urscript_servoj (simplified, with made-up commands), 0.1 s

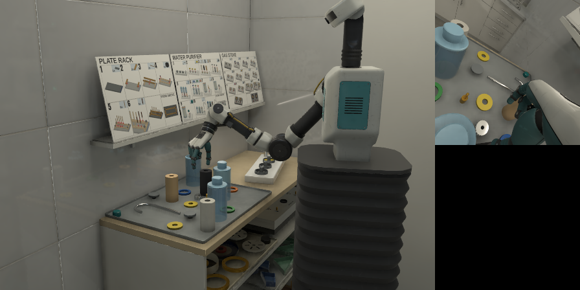R joints 34 7 90 39 -100 -45, 548 -185 159, -1 1 -100, 54 84 1, 44, tips 15 6 124, 15 87 125, 6 43 74, -10 40 66, -21 39 59. Torso joints 425. Base. Camera 162 1466 654, 18 -95 -24, -98 -19 0
servoj([0.5873, 0.1296, 1.5716, 0.6785, -1.7426, -0.7894])
rq_move(137)
set_thumb([0.015, 0.006, 0.124])
set_index([0.015, 0.087, 0.125])
set_middle([0.006, 0.043, 0.074])
set_ring([-0.010, 0.040, 0.066])
set_little([-0.021, 0.039, 0.059])
set_torso([0.425])
set_base([0.000, 0.000, 0.0000])

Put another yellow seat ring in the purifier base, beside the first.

servoj([0.6124, -0.0006, 1.4479, 0.5628, -1.6724, -0.8808])
rq_move(136)
set_index([0.015, 0.088, 0.125])
set_little([-0.022, 0.039, 0.059])
set_base([0.000, 0.000, 0.0002])
